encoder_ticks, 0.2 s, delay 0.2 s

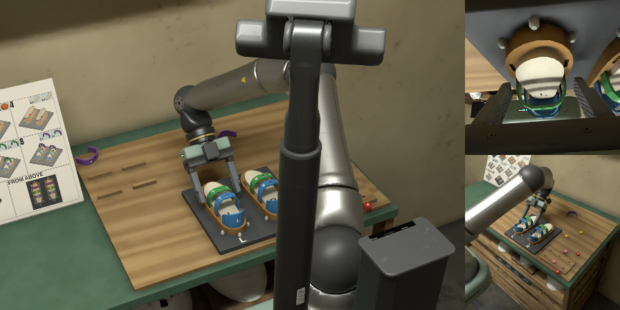R joints 26 62 46 85 153 -95 28, 481 24 62, -70 0 -71, 0 -100 0, 78. Torso joints 543. Base. Camera -688 532 1141, 72 -33 -61, -42 -91 -1
2345,2748,2577,3010,3792,966,2364,78,543,0,0,2048

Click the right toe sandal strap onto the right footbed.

2348,2734,2582,3012,3800,956,2365,78,543,0,0,2048
